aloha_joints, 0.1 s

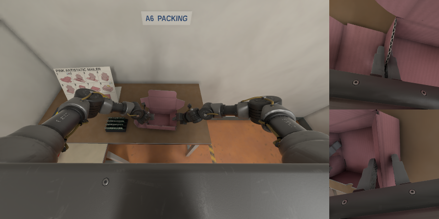R joints 58 27 -109 86 -17 -20 -49, 505 -84 862, 30 48 -83, 7 -88 -48, 28. L joints 62 14 -122 74 -25 -41 -43, 557 126 822, 51 -3 -86, -7 -100 0, 2. Torso joints 937. Base. Head 0 58. Camera 115 -2 1619, 53 0 -85, 0 -100 0
[1.080, 0.239, -2.124, 1.288, -0.436, -0.714, -0.754, 0.02, 1.015, 0.472, -1.907, 1.500, -0.298, -0.341, -0.847, 0.25, 0.937, 0.000, 0.000, 0.000, 0.002, 1.010]

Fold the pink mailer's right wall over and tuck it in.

[1.061, 0.232, -2.158, 1.273, -0.361, -0.745, -0.777, 0.00, 1.015, 0.254, -1.909, 1.401, -0.580, -0.790, -0.660, 0.25, 0.936, 0.000, 0.000, 0.000, 0.002, 1.010]
